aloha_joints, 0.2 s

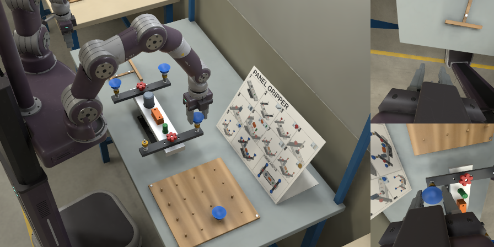R joints 9 27 35 86 0 31 90, 454 -250 156, 0 0 -100, -99 16 0, 47. L joints 48 9 44 107 0 20 -59, 261 409 166, 0 0 -100, -21 -98 0, 37. Torso joints 817. Base. Camera -271 -1192 1448, 39 54 -74, 82 -58 0
[0.829, 0.160, 0.777, 1.864, -0.005, 0.341, -1.038, 0.39, 0.154, 0.475, 0.617, 1.507, -0.006, 0.543, 1.578, 0.50, 0.817, 0.000, 0.000, 0.000]

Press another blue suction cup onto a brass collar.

[0.830, 0.158, 0.776, 1.865, -0.005, 0.342, -1.039, 0.39, 0.158, 0.465, 0.618, 1.515, 0.006, 0.541, 1.562, 0.40, 0.817, 0.000, 0.000, 0.000]
